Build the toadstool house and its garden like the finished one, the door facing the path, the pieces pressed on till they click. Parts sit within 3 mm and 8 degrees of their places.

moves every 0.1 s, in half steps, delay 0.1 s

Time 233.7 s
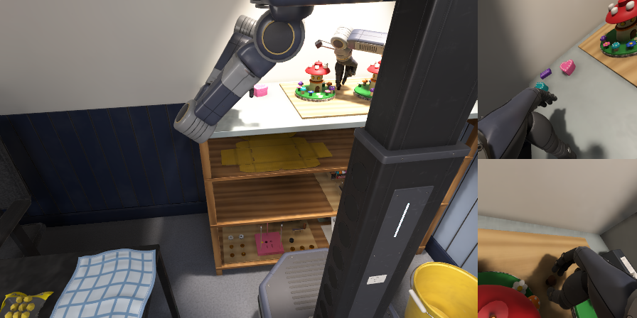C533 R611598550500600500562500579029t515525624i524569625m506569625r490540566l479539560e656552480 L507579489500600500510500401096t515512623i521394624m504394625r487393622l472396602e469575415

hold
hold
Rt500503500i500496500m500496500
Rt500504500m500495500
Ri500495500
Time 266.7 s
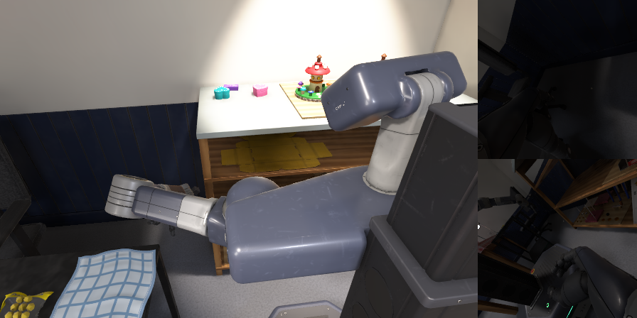C533 R649706373431518430434522571024t515527624i524566626m506566626r490540566l479539559e672638350 L415698441483598487583508445072t515512623i515395624m506456575r490460566l478461560e430599374

B557538499
B556538498
B554537498
B552536498
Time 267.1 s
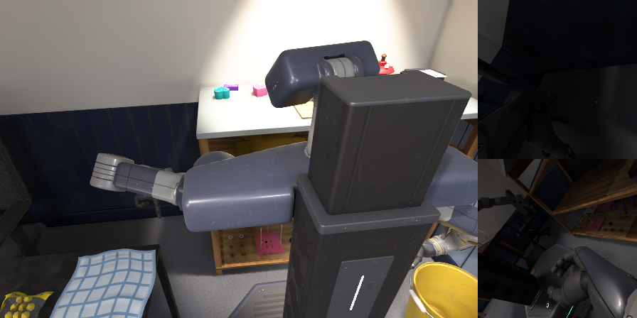C533 R630706396431518430434522572024t515527624i524566626m506566626r490540566l479539559e653638374 L396698466483598487583508445072t515512623i515395624m506456575r490460566l478461560e411599398

B549533499
B546530499
B541527499
B536524498
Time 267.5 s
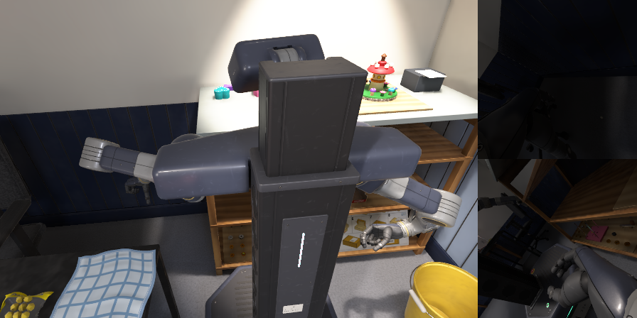C533 R613706417430518431434522572024t515527624i524566626m506566626r490540566l479539559e636638394 L379698487483598488583508444072t515512623i515395624m506456575r490460566l478461560e394599419

B530521499
B523516499
B517511500
B510507500
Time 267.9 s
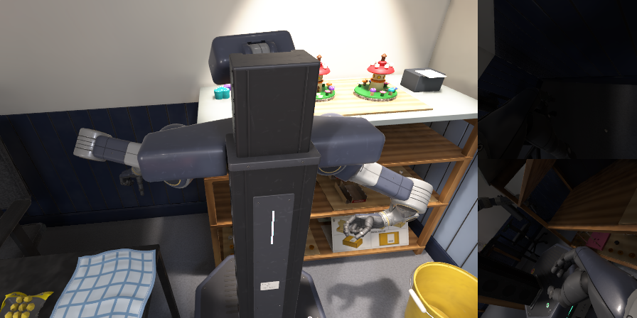C533 R602706430430518431435522572024t515527624i524566626m506566626r490540566l479539559e625638406 L369698501483598488583507444072t515512623i515395624m506456575r490460566l478461560e384599433

hold
hold
hold
hold
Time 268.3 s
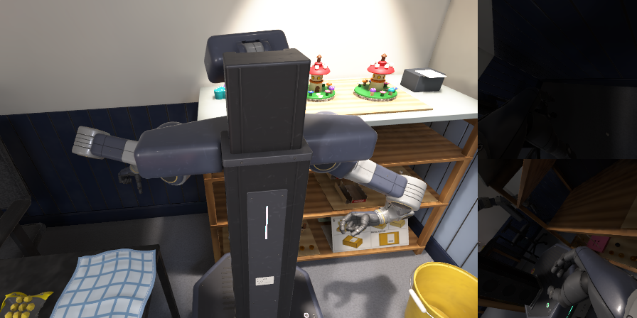C533 R600706432430518431434522572024t515527624i524566626m506566626r490540566l479539559e623638409 L367698503483598488583508444072t515512623i515395624m506456575r490460566l478461560e382599435

hold
hold
hold
hold
R500506500 L500504500
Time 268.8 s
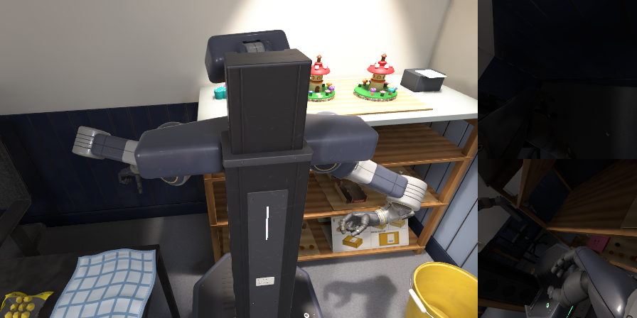C533 R600706432430518431435522572024t515527624i524566626m506566626r490540566l479539559e623638409 L367698503483598488583508444072t515512623i515395624m506456575r490460566l478461560e382599435

R500514500e500516500 L500514500e500516500
R499524498e501524497 L501524497e500526500
R501532497e502532499 L501532497e500532500
R502538499e499540503 L499538498e500540500
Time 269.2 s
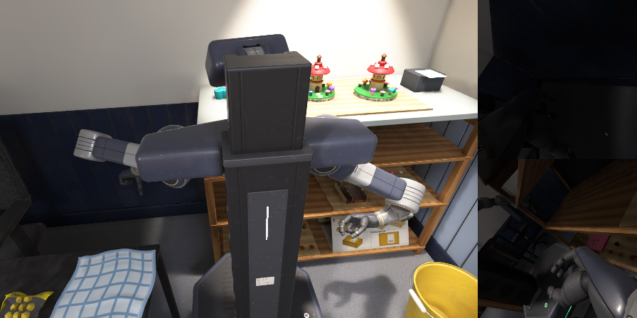C533 R600710432430518431435522572024t515527624i524566626m506566626r490540566l479539559e623641409 L367701503483598488583508444072t515512623i515395624m506456575r490460566l478461560e382603435

R500548500e497548507 L500548500e501548502
R500546500e498546504 L500546500e501546502
R499542498e498542501 L502542499e501544502
R499538498e500538500 L499536498e500538500
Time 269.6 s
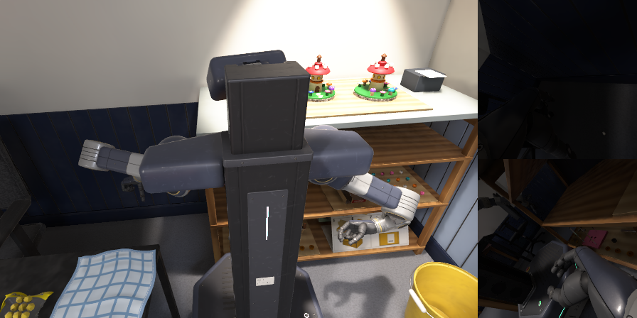C533 R600720432430518431435522572024t515527624i524566626m506566626r490540566l479539559e623651410 L367711503483598488583508444072t515512623i515395624m506456575r490460566l478461560e382612436

R500538500e500538500 L499536498e500538500
R500538500e500540500 L499538498e500540500
R500536500e500538500 L502538499e500538500
R501536497e502536499 L500536500e500536500
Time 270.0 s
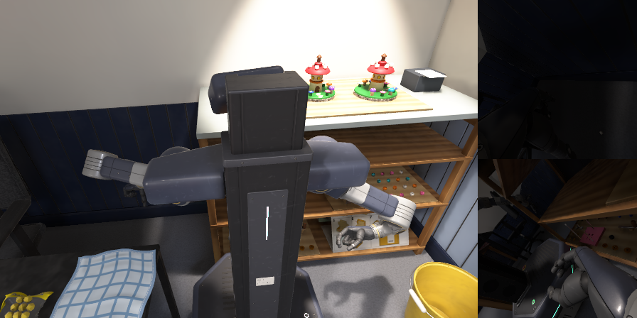C533 R600728432430518431435522572024t515527624i524566626m506566626r490540566l479539559e623660410 L367720503483598488583508444072t515512623i515395624m506456575r490460566l478461560e382621436

R501538497e502538499 L500538500e500540500
R500542500e500542500 L500540500e500542500
R500542500e498544501 L499542498e500542500
R500538500e500540500 L499538498e500540500
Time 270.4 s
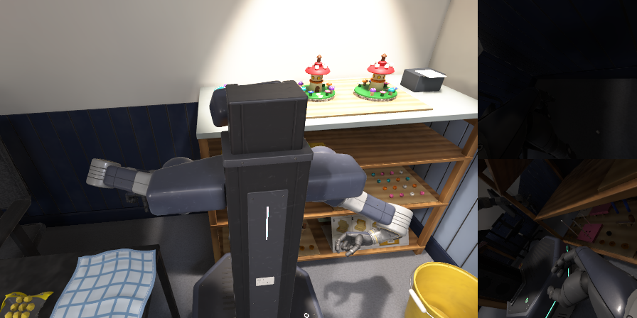C533 R600737432430518431435522572024t515527624i524566626m506566626r490540566l479539559e623669410 L367729503483598488583508444072t515512623i515395624m506456575r490460566l478461560e382630436

R500538500e500538500 L502538499e500540500
R500538500e502538499 L502536499e500538500
R499540498e500540500 L500540500e500540500
R499540498e498540501 L500540500e500540500
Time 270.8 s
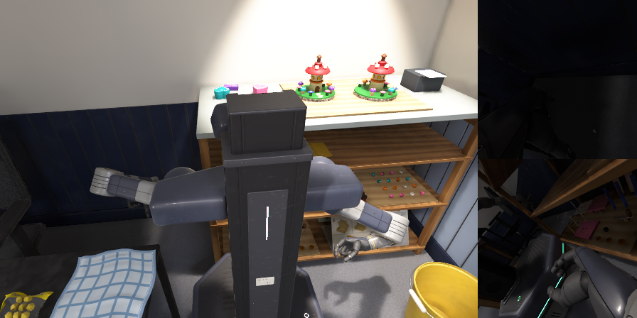C533 R600746432430518431435522572024t515527624i524566626m506566626r490540566l479539559e623678410 L367738503483598488583508444072t515512623i515395624m506456575r490460566l478461560e382639436

R500536500e500536500 L500534500e500536500
R500536500e502536499 L499534498e500536500
R502538499e500540500 L499538498e500540500
R500538500e500540500 L502540499e500540500
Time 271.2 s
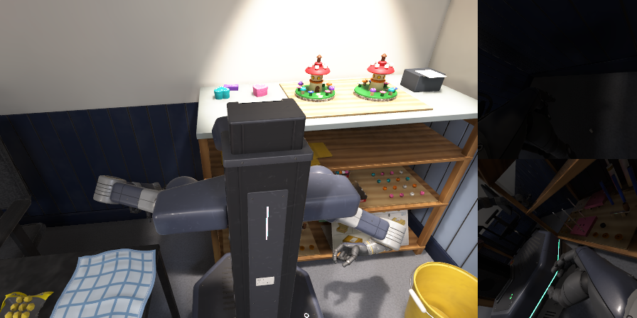C533 R600755432430518431435522572024t515527624i524566626m506566626r490540566l479539559e623686410 L367746503482598488583508444072t515512623i515395624m506456575r490460566l478461560e382648436

R500538500e500538500 L500538500e500540500
R499536498e502536499 L500534500e500536500
R499528498e503530493 L500526500e500528500
R500516500e503520493 L500516500e500520500
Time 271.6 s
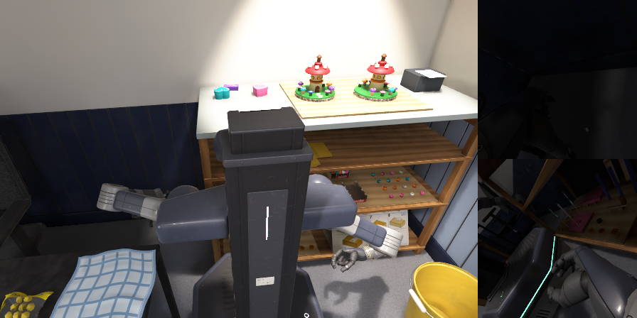C533 R600764432430518431435522572024t515527624i524566626m506566626r490540566l479539559e623695410 L367755503483598488583508444072t515512623i515395624m506456575r490460566l478461560e382657436

R503506501e503508498
L499500498
hold
hold
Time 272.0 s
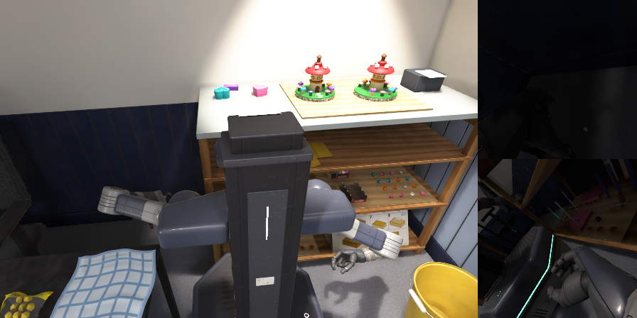C533 R601766432430518431435522572024t515527624i524566626m506566626r490540566l479539559e624697409 L367757503483598488583508444072t515512623i515395624m506456575r490460566l478461560e382659435

L500502500
Lt500498501i500506502
L497504499t500490502i500516502
L493508497t500488501e495518489
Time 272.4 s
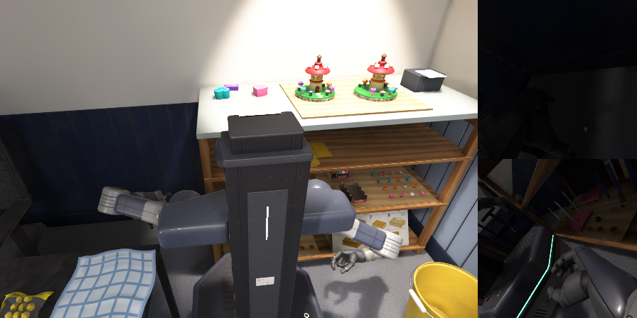C533 R601766432430518431435522572024t515527624i524566626m506566626r490540566l479539559e624697409 L367758503483598488583508444070t515512623i515397625m506456575r490460566l478461560e382659435

L486518493502498499500t500487501i500511500e491534479
L479530490503496498500t500491500i500508499e492544474
L472540487503496498500i500510500e494558468
L467548486505496497500t500497498i500511500e496560469
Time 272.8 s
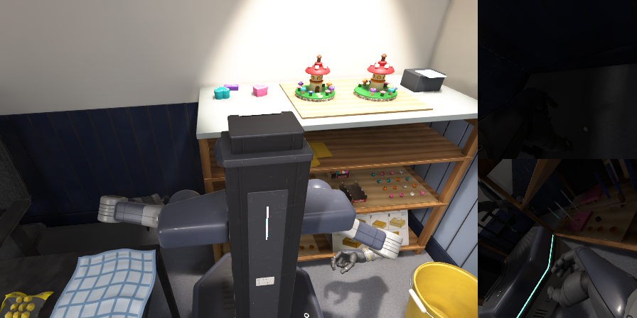C533 R601766432430518431435522572024t515527624i524566626m506566626r490540566l479539559e624697409 L363763501484598489584507446046t515496626i515414626m506456575r490460566l478461560e380666431

L466556484504494495500t500492499i500512500e501562468
L466558484505494497500t500489500i500512500
L469560485505494497500t500489500i500506500
L472562487505494497500t500489500i500505500
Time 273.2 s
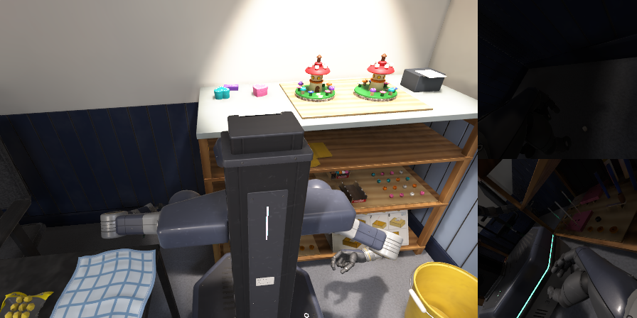C533 R601766432430518431435522572024t515527624i524566626m506566626r490540566l479539559e624697409 L356775498487599491586506450031t515488624i516429626m506456575r490460566l478461560e380679425

L475564490505494497500t500490500
L477566491505494497500t500496500i500504499e517542511
L480566491505494497500t501485497i502519495m500500498r500499498l501500498
L483564492506494498500t500496500i500501500m500500499r500500499l501500500
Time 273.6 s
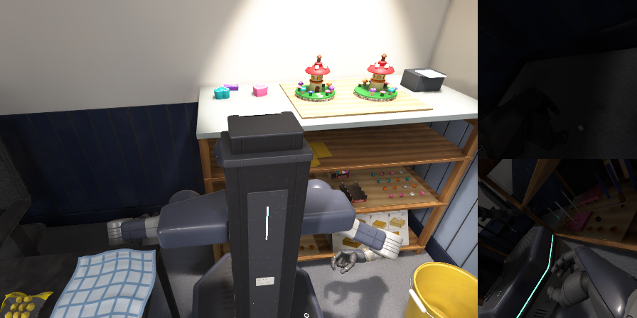C533 R601766432430518431435522572024t515527624i524566626m506566626r490540566l479539559e624697409 L350790496491599494589505454019t515478624i516433625m506456575r490460566l478461560e384689426

L488564493504496499500t501487497i501511497m500500499r500500499l501500499e531562504
L492564495502498499500t499503501i498490502m500500501r500500501l500500501
L495558496
L496546498
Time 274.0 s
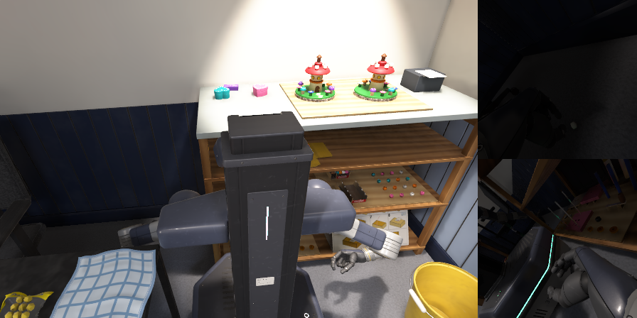C533 R601766432430518431435522572024t515527624i524566626m506566626r490540566l479539559e624697409 L348805495493600496590505456007t516470623i516439624m506456574r490460566l479461559e390701428

L497530499
L498518501
L501508502
L500502500
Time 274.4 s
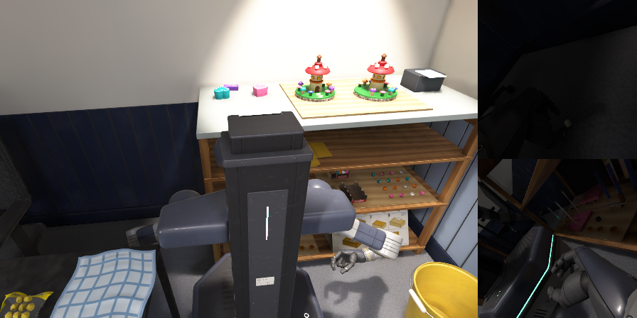C533 R601766432430518431435522572024t515527624i524566626m506566626r490540566l479539559e624697409 L347811495492600496590505456015t515474624i515433625m506456574r490460566l479461560e395707432

hold
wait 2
L500502500
L500508500500502500500
L500510500
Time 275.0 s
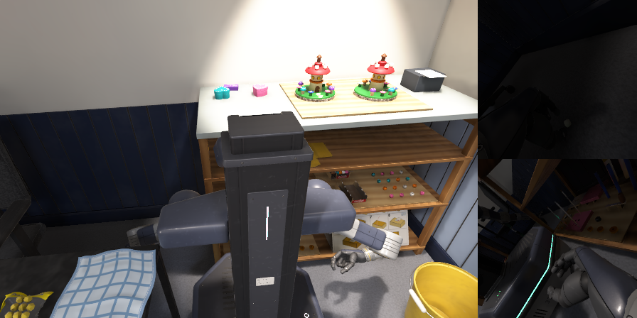C533 R601766432430518431435522572024t515527624i524566626m506566626r490540566l479539559e624697409 L347812495492600496590505456015t515474624i515433625m506456574r490460566l479461560e396707433

L500510500
L499510498
L500510500
L500510500
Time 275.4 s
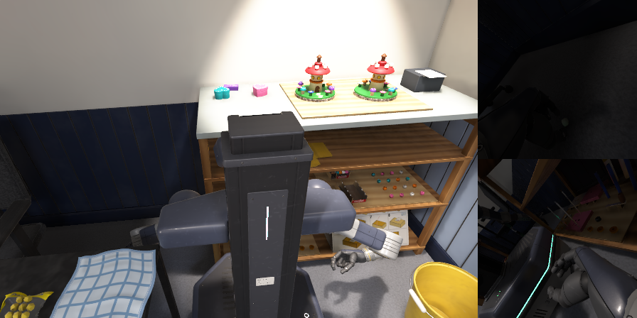C533 R601766432430518431435522572024t515527624i524566626m506566626r490540566l479539559e624697409 L347815494492600496589505455015t515474624i515433625m506456574r490460566l479461560e398709434

L499510498
L500508500
L500508500
L500508500
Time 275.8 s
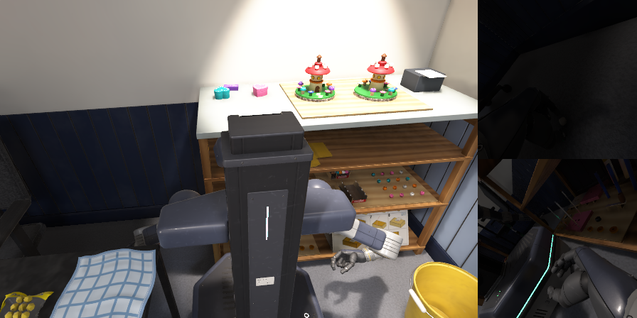C533 R601766432430518431435522572024t515527624i524566626m506566626r490540566l479539559e624697409 L347817494492600496589505455015t515474624i515433625m506456574r490460566l479461560e400711436

L500506500
L500504500
hold
L500502500
